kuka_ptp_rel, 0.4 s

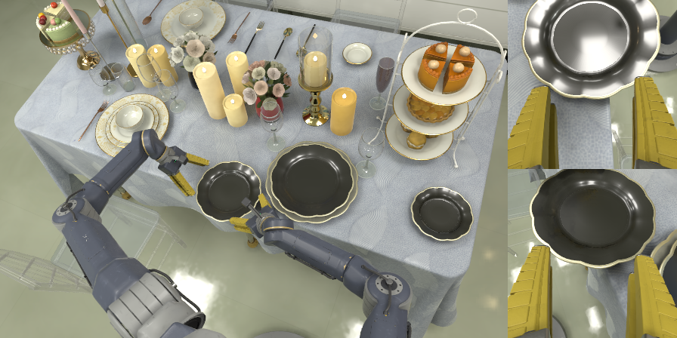R joints 60 -14 -107 75 47 -34 -138, 415 407 38, 11 75 -66, 99 -15 -1, 102. L joints -12 67 2 74 -96 88 -122, 393 632 41, 22 -56 -80, -93 -36 0, 102. Camera 166 -79 1278, 27 41 -87, 66 -74 -14

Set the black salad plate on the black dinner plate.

R: PTP_REL {A1 -0.73, A2 -3.81, A3 -2.26, A4 -7.08, A5 1.49, A6 4.23, A7 -2.72}
R: GRIP(102.1)
L: PTP_REL {A1 1.85, A2 -2.13, A3 -2.27, A4 0.97, A5 -1.52, A6 -2.05, A7 2.14}
L: GRIP(102.1)
